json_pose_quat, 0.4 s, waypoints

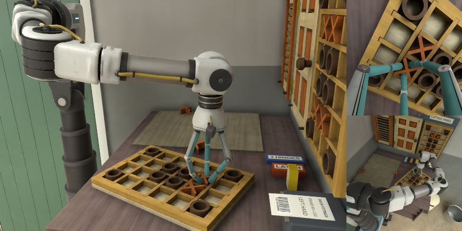R 567 -404 38, -5 3 -100, -90 44 5, 18, tips 0 -11 198, 15 9 200, -15 8 200. Base. Camera 600 -1120 458, -15 93 -32, 99 14 -4
{"arm": {"position": [0.567, -0.404, 0.038], "rotation": [0.013, 0.529, -0.848, -0.024], "gripper": 0.018, "thumb": [0.000, -0.011, 0.198], "index": [0.015, 0.009, 0.200], "middle": [-0.015, 0.008, 0.200]}, "base": [0.000, 0.000, 0.000]}

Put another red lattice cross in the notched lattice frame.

{"arm": {"position": [0.560, -0.374, 0.086], "rotation": [0.012, 0.529, -0.848, -0.024], "gripper": 0.035, "thumb": [0.000, -0.023, 0.200], "index": [0.021, 0.013, 0.200], "middle": [-0.021, 0.012, 0.200]}, "base": [0.000, 0.001, 0.000]}
